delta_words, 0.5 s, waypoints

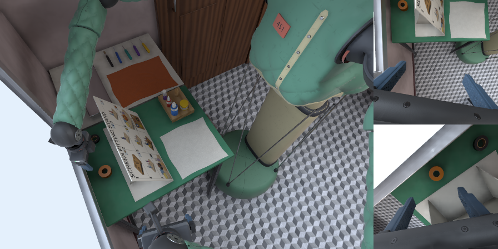R -380 872 336, 1 100 0, -9 0 100, 83. L -56 699 72, -10 91 39, 97 0 25, 110. Base. Camera 1880, 0 87 48, 100 0 0

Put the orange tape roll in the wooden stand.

R right 1 down 84 away 1 tipaway 0 L right 0 B500500500
